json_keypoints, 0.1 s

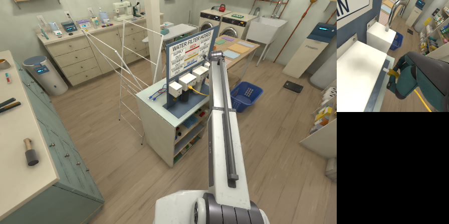R 900 -149 1091, 4 26 -97, 57 -80 -19, 0, tips 17 36 103, 19 60 105, 7 33 70, -8 29 64, -17 31 56. Base. Head 0 49. Camera 33 171 1682, 66 0 -75, 0 -100 0
{"arm": {"points": [895.6, -180.4, 1206.8, 894.4, -141.4, 1092.8, 905.8, -157.4, 1089.0], "thumb": [17.1, 36.5, 103.5], "index": [18.8, 59.7, 105.1], "middle": [6.7, 32.8, 70.1], "ring": [-7.5, 28.6, 63.8], "little": [-17.1, 31.3, 56.2]}, "base": [0.0, 0.0, 0.000], "head": [0.000, 0.849]}

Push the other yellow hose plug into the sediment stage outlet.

{"arm": {"points": [901.2, -175.4, 1207.3, 899.9, -136.5, 1093.3, 911.3, -152.5, 1089.5], "thumb": [21.0, 57.9, 87.5], "index": [24.5, 35.5, 85.1], "middle": [6.7, 33.0, 69.9], "ring": [-7.7, 28.6, 62.8], "little": [-16.6, 31.4, 56.8]}, "base": [0.1, 0.0, 0.000], "head": [0.000, 0.847]}
